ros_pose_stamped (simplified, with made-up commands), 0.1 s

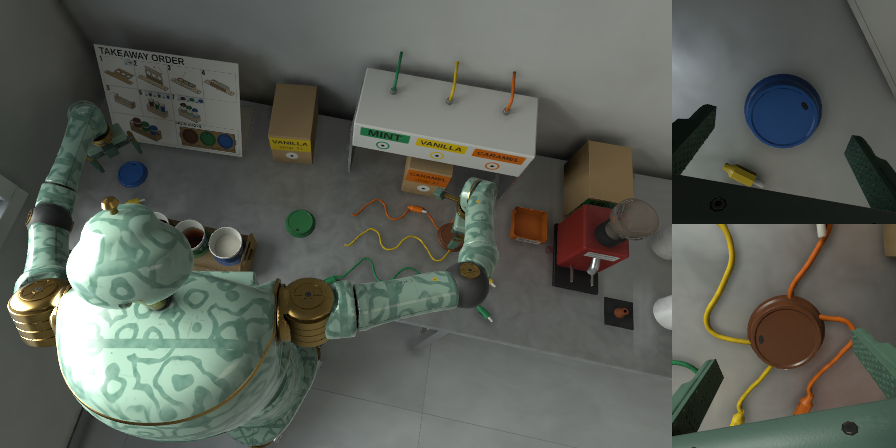R 364 -640 84, 0 1 -100, 96 -28 0, 110. L 580 350 81, 0 1 -100, 54 -84 -1, 110. Base. Camera -105 -281 1277, 37 -1 -93, 0 -100 1
right_pose: {position: {x: 0.3636, y: -0.6401, z: 0.0836}, orientation: {x: -0.800, y: -0.601, z: -0.003, w: 0.001}}
right_gripper: {position: 0.1100}
left_pose: {position: {x: 0.5796, y: 0.3498, z: 0.0815}, orientation: {x: -0.959, y: -0.283, z: -0.001, w: 0.007}}
left_gripper: {position: 0.1100}
base: {forward: 0.0000, left: 0.0000, turn_left: 0.000}

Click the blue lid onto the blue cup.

right_pose: {position: {x: 0.3634, y: -0.6395, z: 0.0837}, orientation: {x: -0.800, y: -0.600, z: -0.001, w: -0.001}}
left_pose: {position: {x: 0.5796, y: 0.3499, z: 0.0815}, orientation: {x: -0.959, y: -0.283, z: -0.001, w: 0.006}}
